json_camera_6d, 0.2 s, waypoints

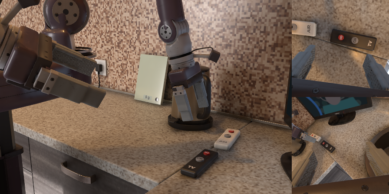R -88 -27 497, 82 33 46, 26 50 -83, 94. L 135 34 856, 28 94 19, -54 32 -78, 93. Camera 1282, 0 -97 -26
{"right": {"position": [-0.088, -0.027, 0.497], "rotation": [0.507, -0.797, -0.329, 0.256, 0.504, -0.825], "gripper": 0.094}, "left": {"position": [0.135, 0.034, 0.856], "rotation": [0.791, -0.118, -0.600, -0.542, 0.319, -0.777], "gripper": 0.093}}

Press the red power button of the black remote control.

{"right": {"position": [-0.088, -0.027, 0.496], "rotation": [0.507, -0.797, -0.329, 0.255, 0.503, -0.825], "gripper": 0.094}, "left": {"position": [0.125, 0.023, 0.855], "rotation": [0.793, -0.111, -0.599, -0.544, 0.314, -0.778], "gripper": 0.094}}
